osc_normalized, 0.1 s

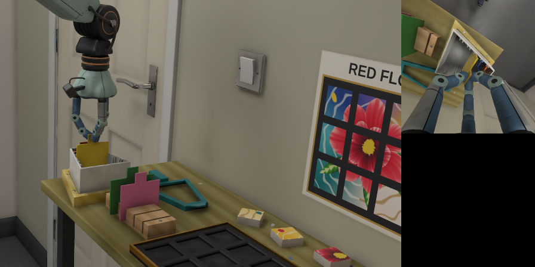R 486 102 129, 0 0 -100, 17 99 0, 0, tips 0 -8 146, 6 5 145, -5 5 146. Camera -218 -897 494, 70 66 -27, 70 -71 8

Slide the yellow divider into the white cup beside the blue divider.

[0.000, 0.000, -0.047, 0.000, 0.000, 0.000, 0.53, 0.000, 0.000, 0.000, 0.000, 0.000, 0.000, 0.000, 0.000, 0.000]
